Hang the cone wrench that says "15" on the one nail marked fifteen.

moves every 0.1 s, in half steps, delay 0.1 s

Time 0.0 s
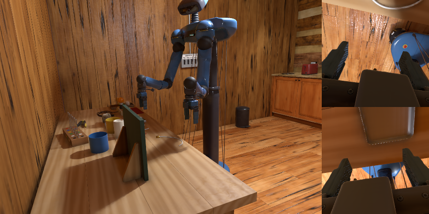C513 R458597663500600500462500593094e511556721 L540597556500600500462500593094e570563626

hold
B501500503
B503501510
R500500500 B505502519
B507504528
B510505537
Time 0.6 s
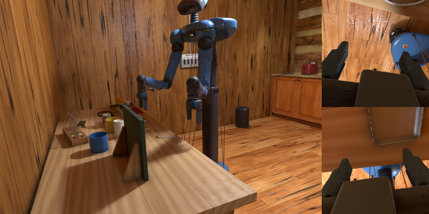C513 R459597659500600500459500591094e510556718 L544596554500600500459500591094e572563625

B512506545
B514506553
B516507560
B517508565
B518510570
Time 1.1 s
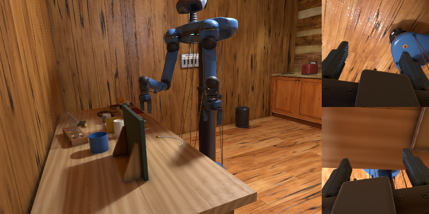C513 R468597627500600500441500581094e505556698 L573597543500600500441500581094e584563619

B519510574
B520510577
B520510578
B520511578
B520510578
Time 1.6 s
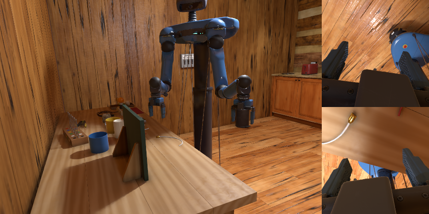C513 R491597588500600500420500560094e505556668 L616597538500600500420500560094e604563614

B519510576
B518509572
B518509568
L500498502 B517508562
B515507556
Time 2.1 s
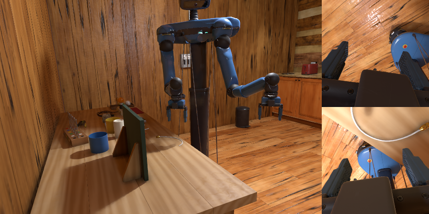C513 R522597558500600500406500535094e515556638 L657597545500600500406500535094e624563614

B512506549
B511505541
B509504533
B506503524
B503502514
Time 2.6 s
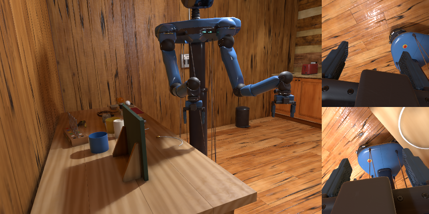C513 R544597545500600500402500520094e524556622 L679597554500600500402500519094e636563618

hold
hold
hold
hold
hold
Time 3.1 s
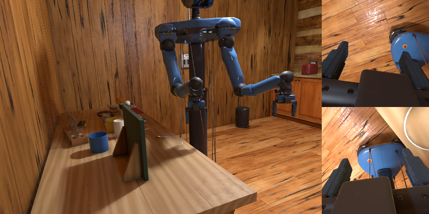C513 R546597545500600500402500518094e526556620 L680597556500600500402500518094e638563619

hold
R470498507498504502497
R436496515494508504492
R408496522492510504500
R390494526492512506486
